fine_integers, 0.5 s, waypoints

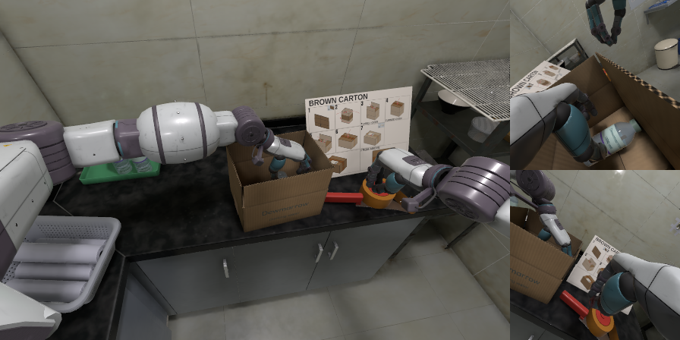R 666 -121 208, 24 13 -96, 83 48 27, 0, tips 20 51 152, 30 65 155, 6 65 154. L 706 115 110, 5 -6 -100, -58 81 -8, 63, tips 21 -16 153, 30 -99 155, 5 -100 154. Base. Head 20 46. Camera 156 28 702, 65 24 -72, 35 -94 0
66593,-12099,20815,14906,25788,3538,0,2019,5139,15238,3025,6546,15458,551,6515,15361,70582,11509,11048,-9547,29597,-1180,6320,2136,-1576,15335,3018,-9917,15459,543,-9955,15426,0,0,0,3578,7991

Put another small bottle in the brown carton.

66571,-12090,20790,14908,25787,3528,0,2067,5356,15172,3075,6353,15387,551,6526,15365,69105,14369,25210,-10155,29574,-966,6329,2124,-1576,15331,3023,-9925,15458,548,-9895,15420,4,8,2,3575,7991
